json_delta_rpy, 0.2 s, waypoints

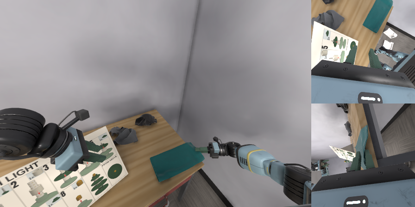R 469 -317 817, 25 93 -29, 9 -32 -94, 14. L 324 163 1114, 27 -40 -88, -82 -57 1, 36. Base. Head -6 34. Camera 112 -9 1452, 82 -8 -57, -10 -100 0

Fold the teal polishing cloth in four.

{"right": {"position": {"x": 0.3, "y": -1.5, "z": -4.0}, "grip": 0.00}, "base": {"forward": -0.1, "left": 0.1, "turn_left": 0.0}}
